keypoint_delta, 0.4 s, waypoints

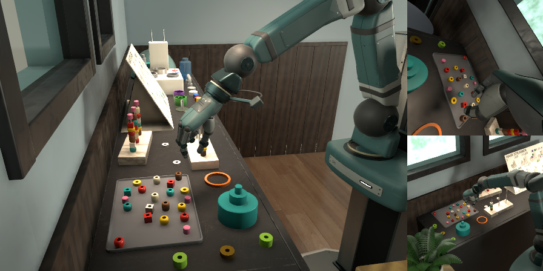R -25 339 708, -11 98 18, -83 1 -56, 14, tips 15 27 124, 16 67 126, 7 44 74. Base. Camera 454, 0 39 92, 100 0 0

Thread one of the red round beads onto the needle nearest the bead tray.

R499566378465495515473494493t500500500i500500500m500500500 B500500500
